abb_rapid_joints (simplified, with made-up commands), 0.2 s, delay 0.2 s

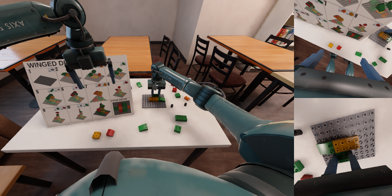R joints 64 23 -56 53 -122 93 38, 600 -232 24, 0 0 -100, 26 97 0, 31. L joints 109 22 -92 86 -73 97 -116, 475 69 276, 0 0 -100, 0 -100 0, 110. Torso joints 312. Base. Head -16 44. Camera 108 -23 504, 70 -21 -69, -28 -96 0
T_ROB_R: MoveAbsJ [64.1,22.6,-56.4,53.5,-122.4,92.8,38.0], v10, fine, tool0;
T_ROB_R: g_MoveTo 31.2;
T_ROB_L: MoveAbsJ [109.1,22.3,-91.6,85.5,-72.8,96.9,-115.9], v10, fine, tool0;
T_ROB_L: g_MoveTo 110.0;
Set_torso [311.5];
Set_base [0.0,0.0,0.0];
Set_head [-16.4,43.5];

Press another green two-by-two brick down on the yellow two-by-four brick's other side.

T_ROB_R: MoveAbsJ [64.2,22.8,-56.5,53.9,-122.2,93.1,38.2], v20, fine, tool0;
T_ROB_R: g_MoveTo 45.3;
Set_base [-0.1,0.1,0.0];
